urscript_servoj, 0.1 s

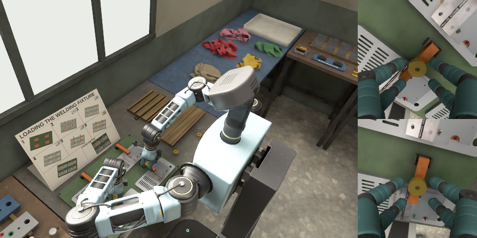R joints 78 18 -105 101 -106 74 -17, 378 -7 37, 0 0 -100, 24 -97 0, 34, tips 19 -25 131, 19 25 131, -19 25 131, -19 -25 131. L joints 83 58 -112 119 -108 68 16, 380 216 37, 0 0 -100, 66 -75 0, 35, tips 18 26 132, 19 -25 131, -19 -25 131, -19 25 131. Torso joints 765. Base. Camera -96 626 1139, 35 -62 -70, -81 -57 10
servoj([1.3622, 0.3186, -1.8350, 1.7687, -1.8421, 1.2943, -0.3025]) # right
rq_move(176) # right
set_thumb([0.019, -0.025, 0.131]) # right
set_index([0.019, 0.025, 0.131]) # right
set_middle([-0.019, 0.025, 0.131]) # right
set_ring([-0.019, -0.025, 0.131]) # right
servoj([1.4470, 1.0188, -1.9490, 2.0736, -1.8794, 1.1811, 0.2728]) # left
rq_move(176) # left
set_thumb([0.018, 0.026, 0.132]) # left
set_index([0.019, -0.025, 0.131]) # left
set_middle([-0.019, -0.025, 0.131]) # left
set_ring([-0.019, 0.025, 0.131]) # left
set_torso([0.765])
set_base([0.000, 0.000, 0.0000])

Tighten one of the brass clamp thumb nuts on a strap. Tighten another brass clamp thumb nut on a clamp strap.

servoj([1.4153, 0.3315, -1.8868, 1.7843, -1.8054, 1.2505, -1.0092]) # right
set_thumb([0.019, -0.026, 0.130]) # right
servoj([1.4273, 0.9976, -1.9184, 2.0572, -1.8769, 1.1956, 0.9696]) # left
set_thumb([0.018, 0.025, 0.132]) # left
set_index([0.019, -0.026, 0.131]) # left
set_torso([0.764])
